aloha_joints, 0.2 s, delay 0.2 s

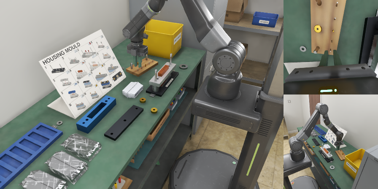R joints 2 49 87 0 44 -91, 562 -82 61, -1 0 -100, -100 1 1, 16. Torso joints 520. Base. Camera -60 1014 761, 39 -71 -59, -88 -47 -2
[0.034, 0.855, 1.522, 0.001, 0.770, -1.596, 0.15, 0.520, 0.000, 0.000, 0.000]

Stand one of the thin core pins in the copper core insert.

[0.031, 0.874, 1.530, -0.001, 0.735, -1.601, 0.15, 0.519, 0.000, 0.000, 0.000]
